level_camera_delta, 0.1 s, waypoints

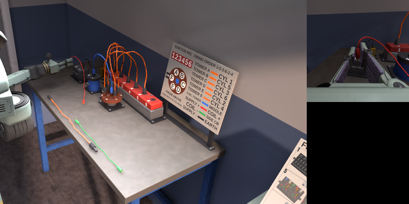R -465 779 1803, 70 -2 72, 72 0 -70, 11. Base. Camera 909, 3 50 87, 100 -7 0

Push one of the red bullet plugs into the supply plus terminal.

R533509541500500500489 B500500500
